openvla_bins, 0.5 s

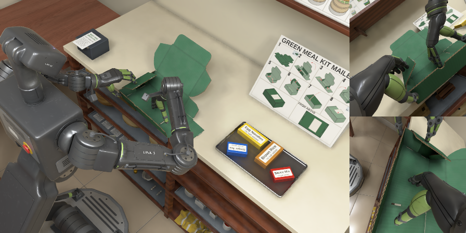R -61 -13 1591, 7 78 62, -46 -53 71, 96, tips 15 -12 123, 21 106 124, 4 106 125, -13 107 121, -28 104 102. L -209 -122 1612, 47 36 81, -76 64 15, 72, tips 15 -5 125, 21 -93 126, 4 -92 125, -13 -92 122, -27 -92 108. Base. Camera 2084, 5 -65 -76

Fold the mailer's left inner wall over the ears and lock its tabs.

128 128 128 128 128 128 255 128 128 128 128 128 128 128 128 128 128 128 128 128 128 128 133 122 134 127 120 122 193 128 129 128 128 129 128 128 128 128 128 128 128 128 128 128 128 128 128
